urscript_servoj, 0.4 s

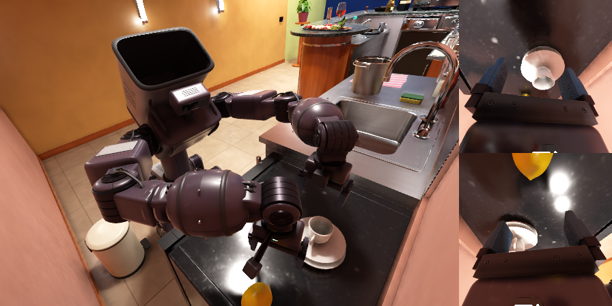R joints 143 62 -87 69 -74 94 110, 878 -202 96, -2 5 -100, -95 -32 1, 94. L joints 145 34 -75 48 95 -103 -40, 883 -5 132, -1 0 -100, 100 5 -1, 94. Torso joints 39. Camera 1023 -446 570, -61 54 -58, 71 70 -9
servoj([2.4993, 1.0854, -1.5126, 1.1998, -1.2964, 1.6390, 1.9114]) # right
rq_move(0) # right
servoj([2.5306, 0.5950, -1.3036, 0.8443, 1.6621, -1.7922, -0.7040]) # left
rq_move(0) # left
set_torso([0.039])

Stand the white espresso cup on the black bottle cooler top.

servoj([2.5066, 1.0898, -1.5403, 1.2008, -1.2797, 1.6031, 2.2177]) # right
servoj([2.5348, 0.5237, -1.3110, 0.7051, 1.6407, -1.7751, -0.8280]) # left
set_torso([0.040])
